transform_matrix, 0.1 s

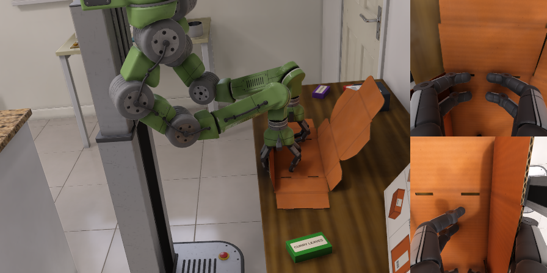R 381 -59 14, 3 0 -100, -100 3 -3, 47, tips 18 -31 145, 18 32 145, -18 31 145, -18 -47 145. L 430 110 8, -1 1 -100, 100 -4 -1, 24, tips 19 20 131, 18 -20 130, -18 -19 131, -18 20 130. Base. Camera 294 -1319 849, -10 87 -49, 99 6 -11
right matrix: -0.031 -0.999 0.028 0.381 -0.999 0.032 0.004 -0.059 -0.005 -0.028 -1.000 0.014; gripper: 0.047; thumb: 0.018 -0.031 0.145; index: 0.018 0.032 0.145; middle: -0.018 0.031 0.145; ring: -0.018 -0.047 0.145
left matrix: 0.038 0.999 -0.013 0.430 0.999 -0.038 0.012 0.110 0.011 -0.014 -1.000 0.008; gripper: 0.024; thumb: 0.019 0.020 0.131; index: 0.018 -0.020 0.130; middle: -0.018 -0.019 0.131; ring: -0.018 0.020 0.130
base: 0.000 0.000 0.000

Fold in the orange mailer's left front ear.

right matrix: -0.030 -0.999 -0.034 0.374 -1.000 0.030 -0.005 -0.062 0.006 0.034 -0.999 -0.003; gripper: 0.055; thumb: 0.018 -0.038 0.146; index: 0.018 0.035 0.146; middle: -0.018 0.035 0.146; ring: -0.018 -0.040 0.147
left matrix: 0.034 0.999 -0.011 0.437 0.999 -0.033 0.010 0.139 0.009 -0.011 -1.000 0.013; thumb: 0.019 0.019 0.130; index: 0.018 -0.021 0.130
